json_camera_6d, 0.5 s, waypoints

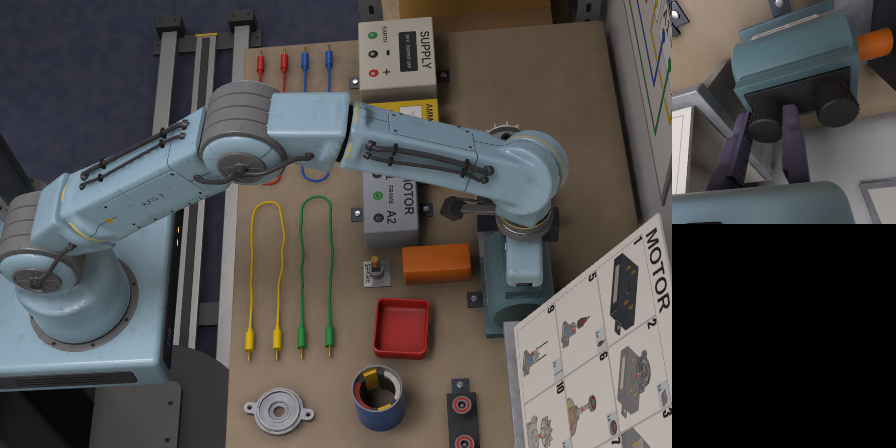R 245 41 1467, 12 52 84, 7 -85 52, 27. Camera 1434, -11 -52 -84
{"arm": {"position": [0.245, 0.041, 1.467], "rotation": [-0.990, 0.003, 0.143, 0.073, -0.851, 0.520], "gripper": 0.027}}

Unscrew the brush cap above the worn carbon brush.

{"arm": {"position": [0.232, 0.048, 1.466], "rotation": [-0.521, 0.754, -0.400, -0.845, -0.390, 0.366], "gripper": 0.015}}
